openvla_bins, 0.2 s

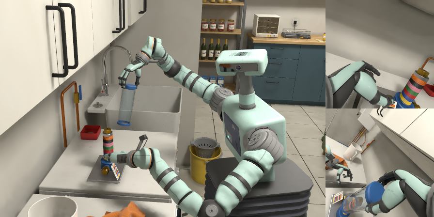R -140 -95 1485, -19 96 21, -74 0 -67, 52, tips 13 5 104, 20 69 105, 5 69 105. L -195 187 1412, -30 6 95, 95 -9 30, 41, tips 13 -3 104, 12 -76 105, 5 -37 62. Base. Camera 832, 2 -93 -36

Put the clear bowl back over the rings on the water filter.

102 127 128 125 113 125 115 128 128 128 128 128 128 128 128 128 128 128 128 128 128 128 127 128 128 128 128 128 128 128 128 128 128 128 128
